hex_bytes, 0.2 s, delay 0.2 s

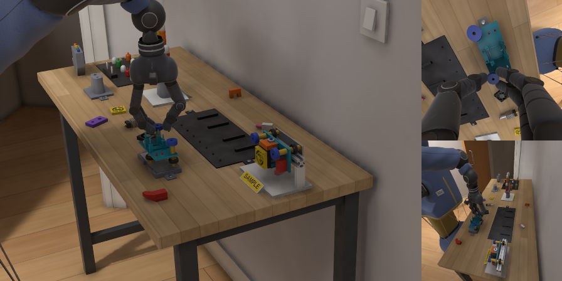R -159 672 1544, 0 100 1, -100 0 0, 15, tips 0 -19 176, 15 17 178, -15 19 178. Base. Camera 759, -2 42 91, 100 5 0

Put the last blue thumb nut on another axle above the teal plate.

80D804801807801C86FF9800800800800800800800800800800800800
